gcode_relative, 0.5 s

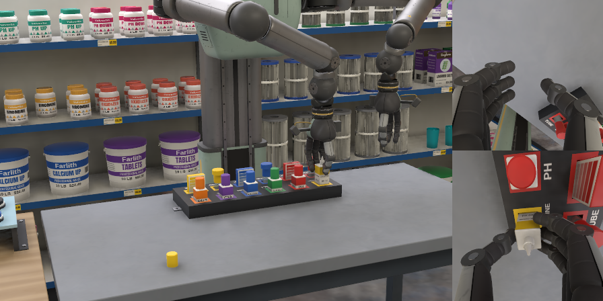R 305 125 86, 0 1 -100, -100 1 0, 28, tips 0 -22 145, 23 16 146, 0 23 147, -23 18 146. L 278 354 139, 1 0 -100, 71 -71 1, 36, tips 0 28 145, 23 -26 147, 0 -26 147, -23 -25 147. Base. Camera 1908 -711 608, -92 31 -25, 33 94 -3

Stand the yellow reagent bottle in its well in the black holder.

T1 G91 G1 X-0.1 Y-0.4 Z-19.8 A0.0 B0.0 C0.0 S12.2
T1 M100 (index) 0.0 1.2 0.0
T2 G91 G1 X0.0 Y0.0 Z0.0 A0.0 B0.0 C0.0 S35.5
